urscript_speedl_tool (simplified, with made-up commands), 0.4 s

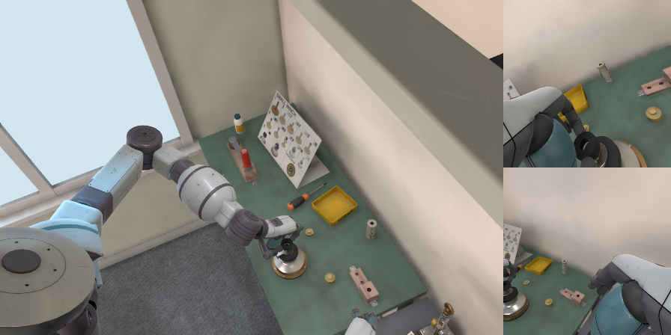R 51 1122 369, -30 88 37, 78 0 63, 119, tips 21 -14 152, 30 130 154, 6 130 155. L -78 1310 735, 1 100 1, -78 1 -63, 20, tips 25 -30 133, 25 -85 135, 9 -56 80. Camera 1438, -11 77 63, 99 15 0

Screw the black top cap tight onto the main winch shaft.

right: speedl(in_tool([0.000, 0.000, 0.000, 0.00, 0.00, 0.00]), a=5)
right: rq_move(0)
right: set_thumb([0.000, 0.000, 0.000])
right: set_index([0.000, 0.000, 0.000])
right: set_middle([0.000, 0.000, 0.000])
left: speedl(in_tool([-0.001, 0.003, 0.030, 0.01, 0.00, 0.00]), a=5)
left: rq_move(244)
left: set_thumb([0.000, 0.000, 0.000])
left: set_index([0.000, 0.000, 0.000])
left: set_middle([0.000, 0.000, 0.000])
